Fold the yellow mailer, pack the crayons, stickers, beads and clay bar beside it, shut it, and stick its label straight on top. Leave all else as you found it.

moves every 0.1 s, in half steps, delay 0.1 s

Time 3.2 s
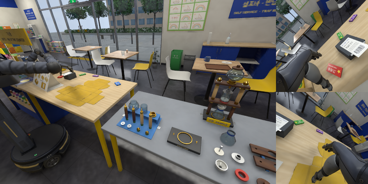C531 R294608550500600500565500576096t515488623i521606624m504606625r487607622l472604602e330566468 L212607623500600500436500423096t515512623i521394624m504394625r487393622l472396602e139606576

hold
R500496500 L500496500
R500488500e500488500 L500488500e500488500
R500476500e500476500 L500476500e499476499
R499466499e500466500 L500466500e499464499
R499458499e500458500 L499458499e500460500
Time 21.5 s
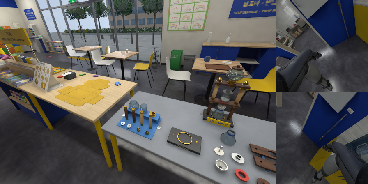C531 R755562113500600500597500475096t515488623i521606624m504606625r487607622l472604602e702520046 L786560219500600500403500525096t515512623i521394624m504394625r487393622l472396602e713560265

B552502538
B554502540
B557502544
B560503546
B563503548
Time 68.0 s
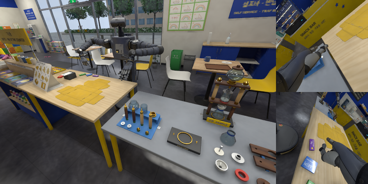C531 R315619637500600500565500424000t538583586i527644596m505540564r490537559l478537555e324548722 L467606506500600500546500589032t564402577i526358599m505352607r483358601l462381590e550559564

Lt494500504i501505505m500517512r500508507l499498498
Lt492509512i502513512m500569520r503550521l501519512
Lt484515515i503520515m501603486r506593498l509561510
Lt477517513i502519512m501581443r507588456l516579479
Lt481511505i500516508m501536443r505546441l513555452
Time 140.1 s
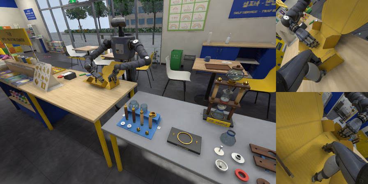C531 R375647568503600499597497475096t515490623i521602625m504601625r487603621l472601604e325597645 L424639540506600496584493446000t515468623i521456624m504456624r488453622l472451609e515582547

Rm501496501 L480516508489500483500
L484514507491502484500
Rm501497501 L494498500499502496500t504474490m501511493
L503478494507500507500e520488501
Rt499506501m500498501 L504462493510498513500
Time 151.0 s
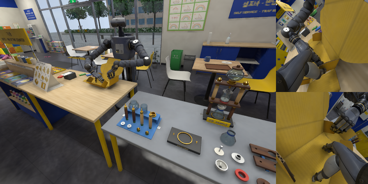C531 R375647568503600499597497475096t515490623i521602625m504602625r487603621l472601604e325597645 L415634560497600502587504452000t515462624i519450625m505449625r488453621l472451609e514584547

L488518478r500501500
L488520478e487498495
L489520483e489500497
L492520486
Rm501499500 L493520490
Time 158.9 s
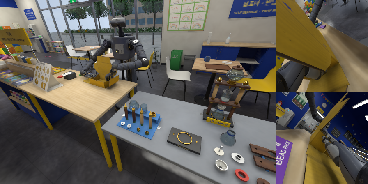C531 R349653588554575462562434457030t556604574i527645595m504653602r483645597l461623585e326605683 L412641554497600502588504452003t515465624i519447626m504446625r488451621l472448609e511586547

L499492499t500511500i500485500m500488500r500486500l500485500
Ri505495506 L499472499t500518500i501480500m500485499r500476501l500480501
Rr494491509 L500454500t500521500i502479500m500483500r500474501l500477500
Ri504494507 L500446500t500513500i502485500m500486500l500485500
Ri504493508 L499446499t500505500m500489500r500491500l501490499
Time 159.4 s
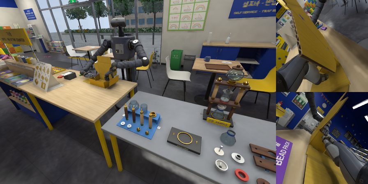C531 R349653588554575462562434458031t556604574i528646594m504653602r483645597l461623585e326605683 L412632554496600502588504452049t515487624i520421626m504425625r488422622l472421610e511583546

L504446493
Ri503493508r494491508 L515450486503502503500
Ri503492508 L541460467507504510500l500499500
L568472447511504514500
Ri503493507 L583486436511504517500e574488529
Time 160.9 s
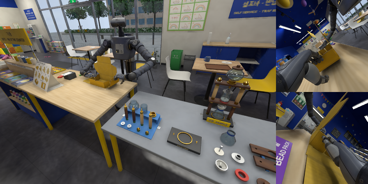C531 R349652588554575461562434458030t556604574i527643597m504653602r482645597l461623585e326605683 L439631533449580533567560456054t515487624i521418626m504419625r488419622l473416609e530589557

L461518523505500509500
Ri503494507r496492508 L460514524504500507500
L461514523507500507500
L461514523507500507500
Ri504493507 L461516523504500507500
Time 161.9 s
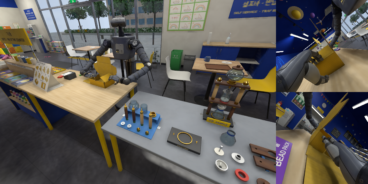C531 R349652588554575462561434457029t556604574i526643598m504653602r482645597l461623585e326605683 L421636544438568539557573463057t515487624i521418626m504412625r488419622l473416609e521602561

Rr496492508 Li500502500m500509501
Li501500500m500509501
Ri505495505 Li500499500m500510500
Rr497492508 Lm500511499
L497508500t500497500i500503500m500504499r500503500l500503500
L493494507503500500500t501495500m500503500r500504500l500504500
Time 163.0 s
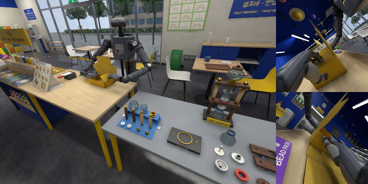C531 R349653588554575462562434457030t556604574i527643597m504653602r483645597l461623585e326605683 L416631550438567540556574464044t515482624i521423625m504421625r487421622l472419609e521604562

L465502524492500488500
Ri504495506 L467506520493500490500
L480506511496500493500
Ri504495506 Lm501499501
hold
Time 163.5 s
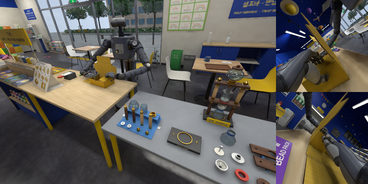C531 R349653588554575462562434457030t556604574i527644596m504653602r483645597l461623585e326605683 L410631555444574536562567459048t515485624i521422625m504423625r488421622l472419609e519603561

Ri504495506
Ri504495506r494493508 L497502500500500497500i500504500r500504500l500504500
L494504503493502487500i500512500r500512500l500512500
Ri504493508r494493508 L494506503487502477500i500512500m499501500r500512500l500512500
Rr495489511 L493508501482502473500t500495500i500500499r500503500l500502500
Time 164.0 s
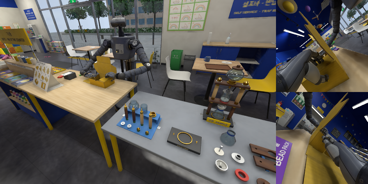C531 R349652588554575462561434458031t556604574i527645595m504653602r483646597l461623585e326605683 L410632555449579534566561457045t515485624i521427626m505422626r488429622l472427609e518600558

Ri504493508r495488512 L493510501482502473500t501490499i500498499m500503499
Rr494492507 L493510501485504470500m500502499e484464468
Ri504492508r492494505 L494510500488504470500i500503500m500503499r500502499l500501500e475464468
Ri505493507 L494510500491506470500t500496500i500504500m500503500l500503500
Ri505494505r491495504 L494512500492506469500i500504500
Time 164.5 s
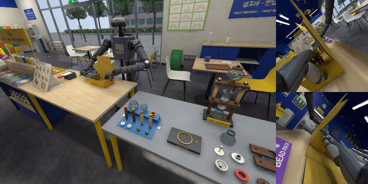C531 R349652588554574461562433458030t556604574i526643598m504653602r484643600l461623585e326605683 L410634555473594523578535447036t515478624i521428625m504426625r488430621l472428609e513591550

Ri505494505r491495504 L494514497500506467500t500496500i500504500m500503500l500502500
Rr491495503 L496518496505506468500l500502500
Ri505494505r491494503 L497522494514508471500t500496499i500503500m500503500l500503500
Ri505494505r490494503 L497524491519508474500t500496499i500503500r500501500
Rr491494503 L497522491521506475500l500502500
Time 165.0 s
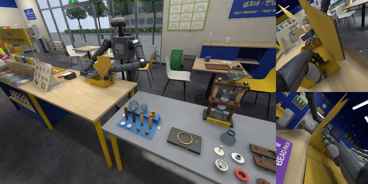C531 R349653588554575461562433458029t556604574i526642597m504653602r483644599l461623585e326605683 L410638555502596528581515443028t515474624i521431625m504430625r488431621l472432609e500589546

Ri505495505r492493505 L499520493521506475500t499497500i500504500m500502500r500502500l500502500
Rr493495504 L502516490519504479500t499496500i500504499
Rr494495504 L503512489513502485500t500494499i500505499m500503500r500500501
Ri505495505 L503508492506502492500t501493499i500506499m500503500l500502500
Ri505495505 Lt501493498m500504499r500501500
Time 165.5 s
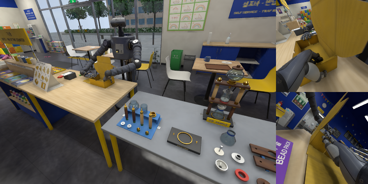C531 R349653588554575462562434457029t556604574i527643596m504653602r481643597l461623585e326605683 L411641554521588542581509442021t515469623i521433625m504432625r488432621l472434609e489589546

Ri505495507r495495505 Lt501493498i499509498m500505499r500502499l501502500
Rr495496505 Lt501492498i499510498m500505499r500503499
Ri505494507r495495506 Lt501491498m500505499
Ri505493507 Lt501489497m500505499r500502500
Ri505493508r496494506 Lt501488496i499510497l500501500
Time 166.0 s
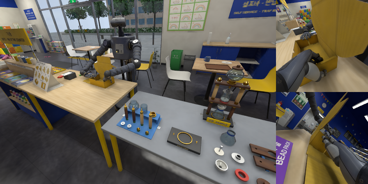C531 R349653588554575462562434457030t556604574i527644596m504653602r481644597l461623585e326605683 L411640554521588542580509441019t515468623i521434625m504433625r487433621l473436609e489589545

Ri505493508r496494507 Lt501487496i499511497m500505498
Lt501486495m500506498r500503499
Ri505494507r496494506 Lt501485495i500512497l500502499
Ri505494507r496495506 Lt501484494i500512496
Lt502483494i499513496m501506498
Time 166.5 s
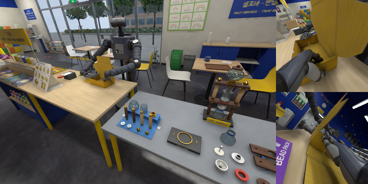C531 R349652588554575462561434457031t556604574i527646594m504653602r482645597l461623585e326605683 L411640554521588542580509441018t515467623i522435625m504434625r487434621l472437609e489589546

Ri505492509r496495506 L502506496l500501500
Rr497491509 Lt502481493i499514496m500507498
Ri504492509 L503506494
Ri504491508 L504504493t502479492i499515495r501503499
Ri504491509r496496504 L506504492
Ri504493506r496495504 L509504492t502478491i499517494m501508497
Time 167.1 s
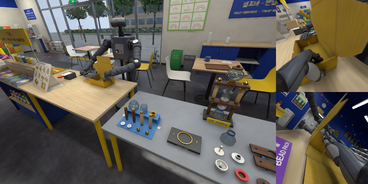C531 R349652588554575462561433457030t556604574i527643597m504653602r482645598l461623585e326605683 L411640554521588542580509441017t515466623i521435625m504434625r488434621l472437609e489589545

Ri504493506 L510504490
Ri504492507 L509504492t503476490m500509497l500502500
Ri503491508r496494506 L507502493
Ri503492507r496494507 L507502493t503475489i500518494m500509497
hold
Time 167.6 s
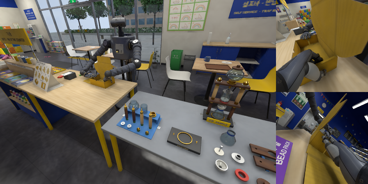C531 R349653588554575462561434457029t556604574i527641598m504653602r482645597l461623585e326605683 L412640553521588542580509441017t515466623i521435625m504434625r488434621l472437609e491589545

Ri503494506r496494506 L504500496
Ri503495506 L504498496
L502498496
hold
Ri502493507r497494507
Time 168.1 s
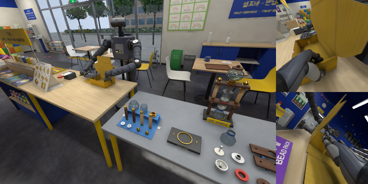C531 R349653588554575462561434457029t556604574i528642598m504653602r482645597l461623585e326605683 L413640553522588542581508441017t515466623i522435625m504434625r488434621l472437609e491589545

Ri502494507
Rr497494506
Ri502495506
Ri502495506
hold
Rr497494507
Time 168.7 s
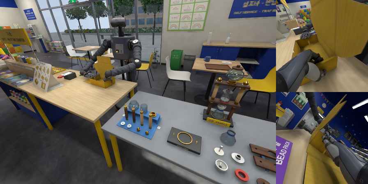C531 R349653588554575462561434457030t556604574i527644596m504653602r482645597l461623585e326605683 L413640553522588542581508441016t515466623i522435625m504434625r488434621l472437609e491589545

Ri502493508
Ri502492508r497494507
Ri502491509r497494506
Rr497495505
Ri503495505 L494504500
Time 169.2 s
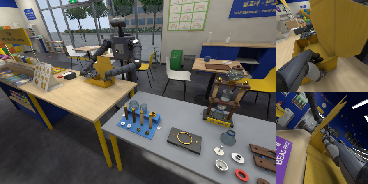C531 R349653588554575462561434457029t556604574i526642598m504653602r482645597l461623585e326605683 L413640552522588542581508441016t515466623i522436625m504435625r488434621l472437609e491589545

Rr497494507 L491506503
L496504501
Ri503496505r498494507 L499504499
Rr498491509 L502504496i498516494l501500500e503494497
Ri503495505 L504502496
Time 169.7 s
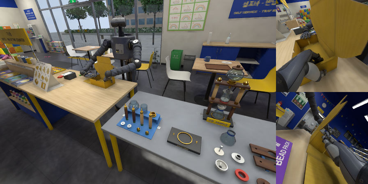C531 R349653588554575462561434457030t556604574i526644596m504653602r483646596l461623585e326605683 L412640553522588542581508441016t515467623i522437625m504436625r488435620l472438609e491588545

Ri504496504 L506502495
Rr496493506 L507502493
Ri503495505
L504500496
Rr497492507 L502498496
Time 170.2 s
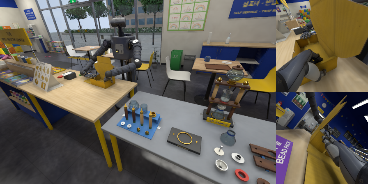C531 R349653588554575462562434457030t556604574i527643597m504653602r483644598l461623585e326605683 L413640552521588542580509441015t515466623i521436625m504435625r488435620l473437609e491588545

Rr497492508 Li499517494r499501500l499501500
Rr497493507
hold
Rr497493507
L501498499
hold
Ri502496505r496493508
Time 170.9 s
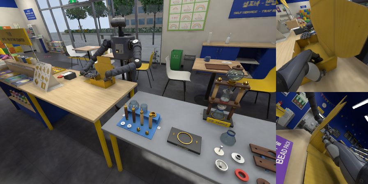C531 R349653588554575462562434457030t556604574i527643597m504653602r483644598l461623585e326605683 L413640552522588542581508441015t514466623i520436625m504435625r487435621l472438609e492588545

hold
Rr496494507
Rr496494507
Ri502496505 L499502499
Rr496492508 L490508504
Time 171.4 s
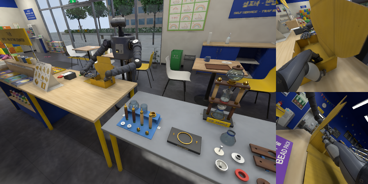C531 R349653588554575461562434458030t556604574i527644596m504653602r482646596l461623585e326605683 L413640552521588542581508441015t514466623i520436625m504435625r487435621l472438609e492588545

Ri502494506r496490510 L481514509t505473489i500519494m501510497r501502500l500503499
Ri502492508 L481516509
Rr496494506 L487520507i499516494m500506498r500502500l501502500
Ri503496504r496495505 L489524505504500499500t503469487m500506498r500502500
Ri503497503 L490528504507500496500
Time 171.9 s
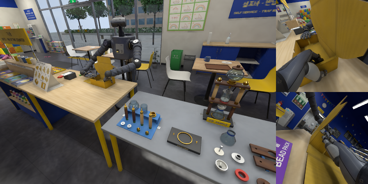C531 R349653588554575461562434458029t556604574i526642598m504653602r482644598l461623585e326605683 L412641552522588542581508441015t517469624i522440624m504439624r488438621l472441609e489589545

Ri504497503r496495504 L491530505507500496500r500502500l500501500
R497516500r496495504 L493530507507500496500
Rr496495505 L493532507507500496500
Ri504496504r497494506 L493532507504500496500r500502499
R500514497
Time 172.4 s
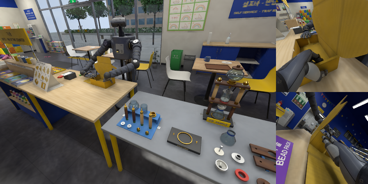C531 R349653589554575462562434457030t556604574i526643596m504653602r482645597l461623585e326605683 L412642552525584547580509441015t520470624i521440624m505439624r488439621l473441609e485589546

Ri504496505r497494506
Ri504495505r497494506 L496530507
Ri505496505
L497528508501498501500t499471488i499513495m500505498r500501500
Rr497495506 L497524508504498513500t498475491i499511497m500504499l500499500
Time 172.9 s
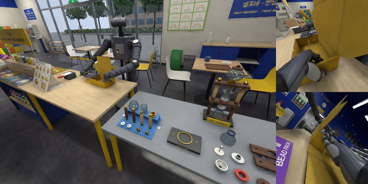C531 R349653588554575462562434457030t556604574i526644596m504653602r482644598l461623585e326605683 L412642552525584547580509441015t520470624i521440624m505439624r488439620l473441609e485590546

R500514500 L498522507506498521500t498478492i499509497m500503499
Ri504494506 L497524508505498514500t497480494i499508498m500502500
Rr497494506 Lt497482495
L493526510t497484496i499508498m500502500
L494526508t497484496i500507498r500500501
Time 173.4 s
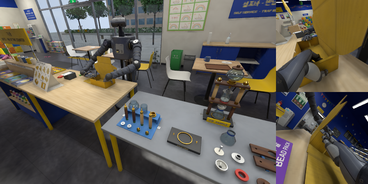C531 R349653588554575462562434457030t556604574i527643597m504653602r482645597l461623585e326605683 L412642552516585550579519442016t520470624i521439625m505439624r488440621l473440609e488592547

L494526508t496484496
Lm500501499
Lt496484496i499506498r500502500
L497524508
Lt496485496
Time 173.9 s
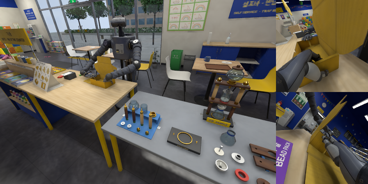C531 R349653588554575462562434457030t556604574i527643597m504653602r482645598l461623585e326605683 L411643552515586549579519442017t521471624i521439625m505439624r487440622l473440609e489592547

L497524508504500499500r500502499
hold
Rr497495505 L497526508
Ri504496504 L497528508
L497530508
Ri504496505 L497530508
L497530508
Rr498496505
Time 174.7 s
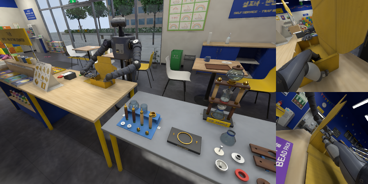C531 R349653588554575462562434457030t556604574i527644596m504653602r482644598l461623585e326605683 L411643552514586548579519442017t522472624i521439625m505439624r487441621l473440609e489592547

Ri504495506
Ri504495505
Ri504495505r498496504
hold
Ri503494506 L497532508
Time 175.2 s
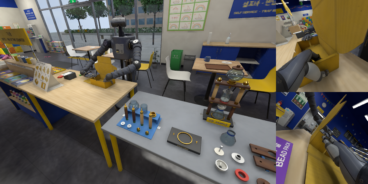C531 R349653588554575462562434457030t556604574i527644596m504653602r482645597l461623585e326605683 L411643552514587548579519442017t522472624i521439625m505439624r487441621l472440609e489592547

Rr498495505 L497534508
Rr498495506
Ri503494506 L497536508
Ri503494507
hold
Ri503495506
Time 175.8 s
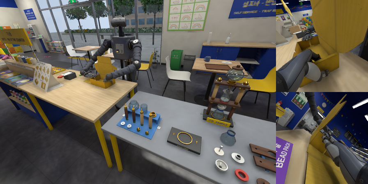C531 R349653588554575462561434457030t556604574i527643597m504653602r482645597l461623585e326605683 L411643552514587547579519442018t523472624i521439625m505439624r487441621l472440609e489592547

Rr498494505
hold
Ri503495505r498496504 L498536510
L498538510
Ri503495506
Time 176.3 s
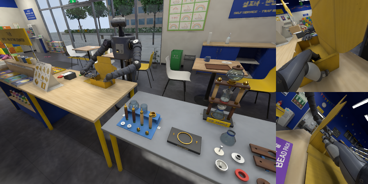C531 R349653589554575462561434457030t556604574i527643597m504653602r482645598l461623585e326605683 L411644552513587547579519442018t523472624i521439625m505439624r487441621l472440609e489592547

L498540510
Ri504495506
Ri504492509
Ri504491509
hold
Ri504492507r497497503
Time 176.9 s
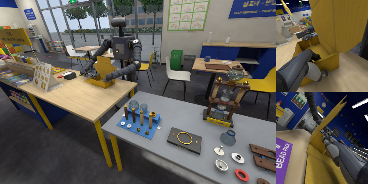C531 R349652588554575462561434457029t556604574i526642598m504653602r482644598l461623585e326605683 L411644552513588546579519442018t523472624i521439625m505439624r487441621l472440609e489592547

Ri505495504
Ri505496503 L498540510
Ri505495504
Ri504495505r498497504 L498542510
hold
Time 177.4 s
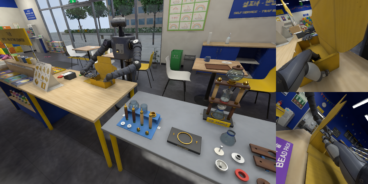C531 R349653589554575462561434457029t556604574i527642598m504653602r482645597l461623585e326605683 L411644552512588546579519442018t523472624i521439625m505439624r487440621l472440609e489593547

Ri504496505
Rr498497503
hold
Ri504495505r498497503
Ri503495505r499495505
L501538507t495489498i500504499m500501500r500501500
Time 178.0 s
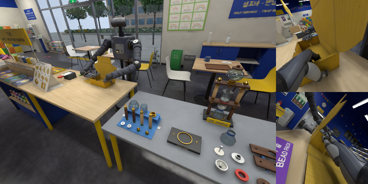C531 R349653589554575462561434457030t556604574i527643597m504653602r482646597l461623585e326605683 L410644552512588546579519442018t523472624i521439625m505439624r487440621l472441609e489593547

Ri503495506 L503534509509500489500t499497500i500501500m500501500
L503528509505500487500t500501500i500499500m500499500r500499500l500499500
Ri503495506 L504520507505502487500t500502500i500498500m500498500r500498500l500497500
Ri503495506r497495505 L504514507505502487500i500498500m500498500r500498500e489494497
L504508507503502486500
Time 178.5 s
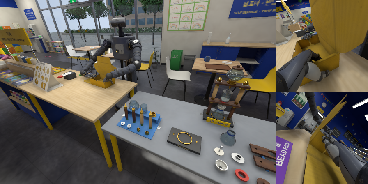C531 R349653588554575462561434457030t556604574i527644596m504653602r483645597l461623585e326605683 L411644552516589544580514442023t523474625i521436625m504436624r487437622l472438609e490591546

Ri503495506r497495506 L503502506502502487500m500499500
Rr497494506 L503496506500502489500r500500499
Ri503493507r496495506 L501492504496502490500
Ri502492509 L499490501489502486500r500501499
Ri502493507 L496492501482500481500
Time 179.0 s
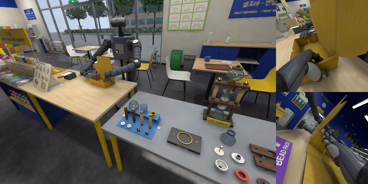C531 R349653588554575462561434457030t556604574i527644597m504653602r483646597l461623585e326605683 L412642553525589538581503441024t523474625i521435625m504435625r487436621l472438609e489588545

Ri503496505r496494506 L494494503478500477500
Ri503494505 L494494503479500478500
Ri503495505r496494506 L496496501488500487500r501502500
Ri502494505r496494506
L500502497r501503500
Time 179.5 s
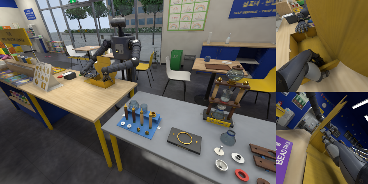C531 R349653588554575462562434457029t556604574i527643597m504653602r483645597l461623585e326605683 L411640553538589526580483442024t523474625i521435625m504435625r488435622l472438609e485583543

Ri502495505r496494507
Ri502495506
Lt492494500i500505500m500503501r500502499l500505500
Ri502495505r496492508 L501502499r500501500
Ri503496504 L503502497t494499500i500505500m500504501l501505500
